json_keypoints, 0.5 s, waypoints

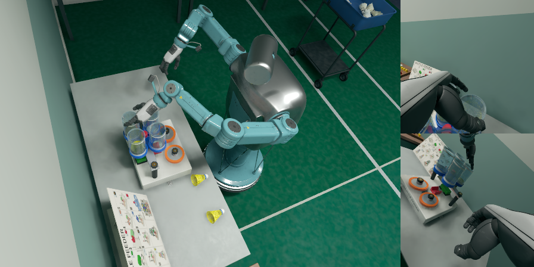R 435 -297 302, -1 -1 -100, 96 28 -1, 42, tips 15 18 125, 21 76 125, 4 75 125. L 711 -41 361, 52 -45 -72, -66 -75 0, 50, tips 16 -2 124, 16 -91 125, 6 -44 63. Base. Camera 821 619 1330, -31 -43 -85, -91 40 13
{"right": {"points": [436.1, -295.5, 422.1, 405.6, -305.1, 302.3, 465.3, -288.0, 301.9], "thumb": [14.8, 18.2, 124.8], "index": [21.0, 75.6, 125.3], "middle": [4.1, 75.1, 125.3]}, "left": {"points": [648.1, 13.3, 447.8, 687.6, -67.3, 360.9, 733.4, -14.8, 361.0], "thumb": [16.5, -2.4, 124.5], "index": [16.2, -90.6, 125.5], "middle": [6.3, -43.6, 63.2]}, "base": [0.0, 0.0, 0.000]}

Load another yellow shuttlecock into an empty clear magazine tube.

{"right": {"points": [435.8, -295.5, 422.1, 405.3, -305.2, 302.4, 465.3, -287.9, 301.9], "thumb": [15.0, 18.2, 124.8], "index": [20.9, 75.6, 125.2], "middle": [4.1, 74.9, 125.1]}, "left": {"points": [617.3, 69.0, 513.6, 650.6, 2.5, 413.7, 688.6, 57.6, 412.1], "thumb": [15.2, -4.7, 124.5], "index": [14.8, -88.7, 125.5], "middle": [6.3, -43.3, 74.3]}}
